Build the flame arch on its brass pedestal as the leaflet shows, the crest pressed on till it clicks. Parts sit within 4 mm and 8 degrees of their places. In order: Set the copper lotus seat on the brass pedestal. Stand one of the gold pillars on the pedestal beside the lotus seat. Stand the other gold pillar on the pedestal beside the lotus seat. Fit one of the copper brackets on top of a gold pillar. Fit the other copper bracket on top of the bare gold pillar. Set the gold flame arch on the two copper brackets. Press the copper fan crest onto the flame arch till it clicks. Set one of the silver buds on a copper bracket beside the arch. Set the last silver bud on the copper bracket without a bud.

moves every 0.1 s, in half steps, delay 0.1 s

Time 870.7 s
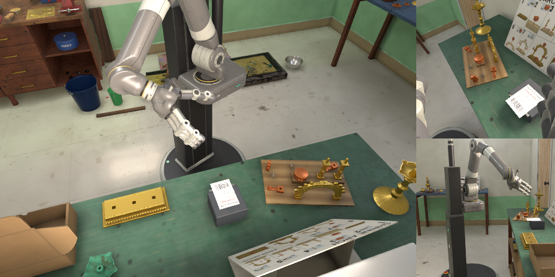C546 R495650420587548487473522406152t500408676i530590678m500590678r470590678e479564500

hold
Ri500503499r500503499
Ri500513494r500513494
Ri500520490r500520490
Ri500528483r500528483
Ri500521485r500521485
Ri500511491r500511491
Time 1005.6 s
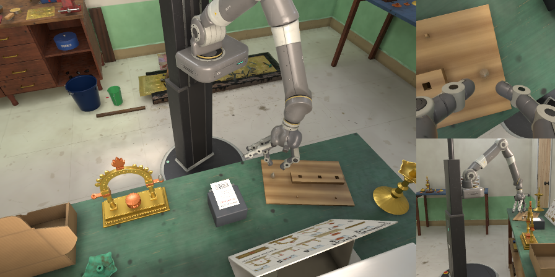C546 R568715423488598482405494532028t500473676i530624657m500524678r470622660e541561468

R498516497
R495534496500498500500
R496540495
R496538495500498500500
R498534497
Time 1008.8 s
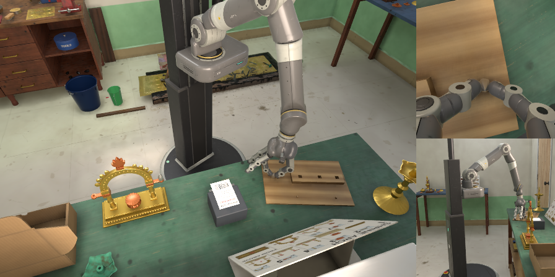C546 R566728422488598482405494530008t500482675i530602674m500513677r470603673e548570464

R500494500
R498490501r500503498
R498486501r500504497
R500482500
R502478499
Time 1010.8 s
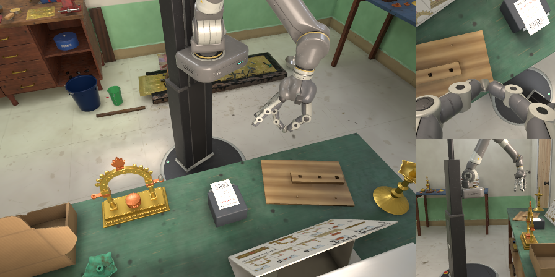C546 R566659422488597481405494530008t500482675i530599675m500513677r470602674e511538487

R450434487492508503500e454482532
R427452482488510504500e465480546
R405474476485510506500m500487494
R391490471483512507500t500506498m500490496
R398498473485512506500t500500502i500525482m500501503r500523483
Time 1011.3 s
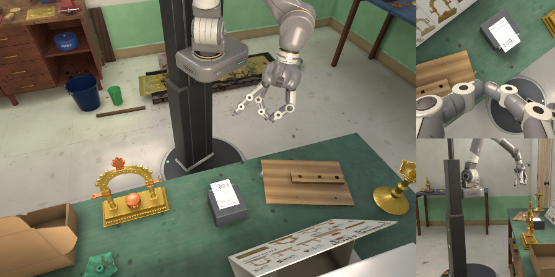C546 R546646417482594472408494538000t500487674i530599675m500506675r470602674e501532499

R442500486
R485500496497502502500t500502502m500500502
R503500500t500504500
Rt500501499m500498499
Rt500503498i500498502m500494497r500499501
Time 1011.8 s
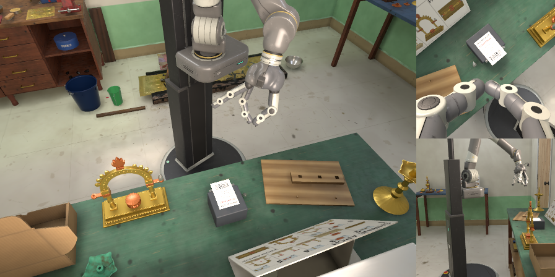C546 R535645414479592467410494542000t500488676i530624658m500508679r470624657e501530506

Ri500494505m500494498r500496504
Ri500493506r500494505
Ri500492506r500495504
Ri500493505m500495498r500496503 B500500504
Ri500494504r500495503 B500500511
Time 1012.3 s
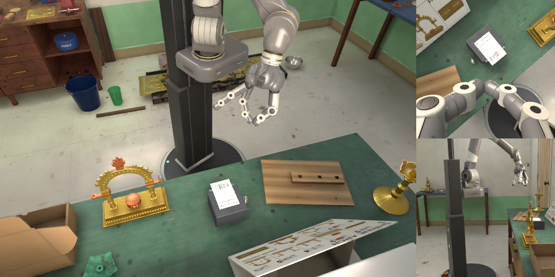C546 R535645414479592467410494542000t500487676i530616664m500507678r470618662e501530506

Ri500496503r500495504 B500500520
Rt500503499m500496498r500494504 B500500529
R501500502 B500500538
B500500545
B500500552
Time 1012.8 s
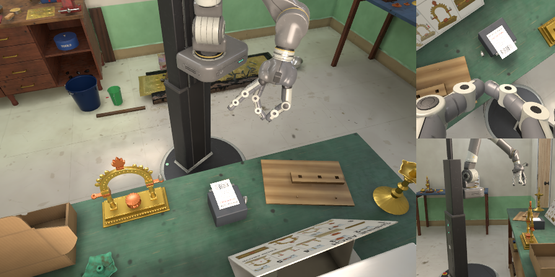C546 R549646420482592465406494533000t500487676i530611668m500507678r470610668e504530507

B500500559
R501500502t500502499 B500500565
B500500570
B500500573
B500500576
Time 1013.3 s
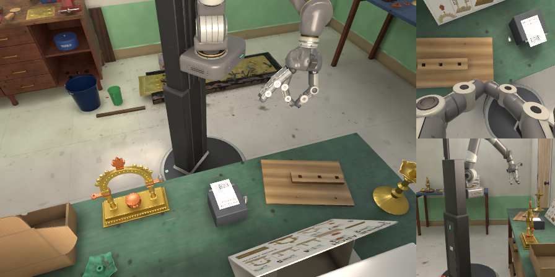C546 R576646438491592462401494509000t500487676i530611668m500507678r470610668e511530511

R500498500m500497499 B500500579
B500500580
B500500579
B500500578
B500500576
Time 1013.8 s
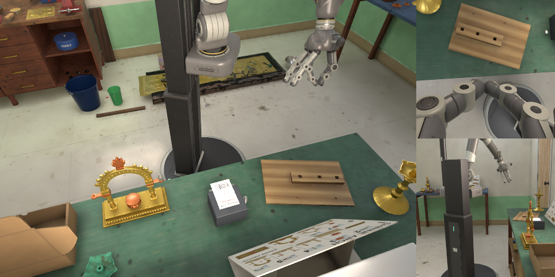C546 R603645469503592461403494478000t500487676i530611668m500507678r470610668e519530519

B500500573
B500500569
B500500563
B500500557
B500500551
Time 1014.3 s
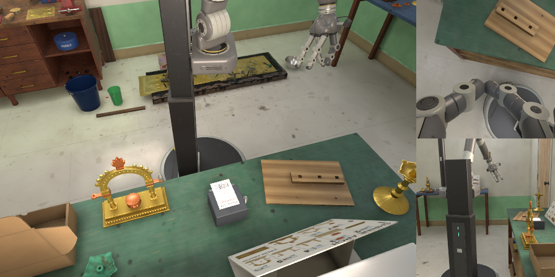C546 R617645501513592463412494453000t500487676i530611668m500507678r470610668e523530527

B500500544
B500500536
R500500497t500502499 B500500528
B500500519
B500500510
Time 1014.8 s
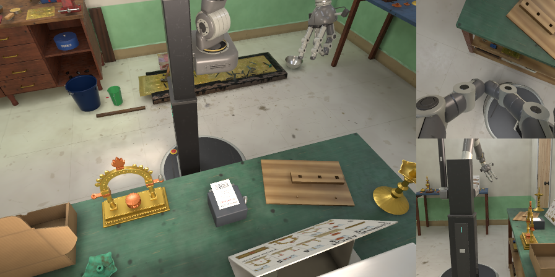C546 R621645520519592465420494441000t500487676i530611668m500507678r470610668e525530533

R499500498 B498500503
B490500500
R499500498 B478500499
B467500499
B458500500
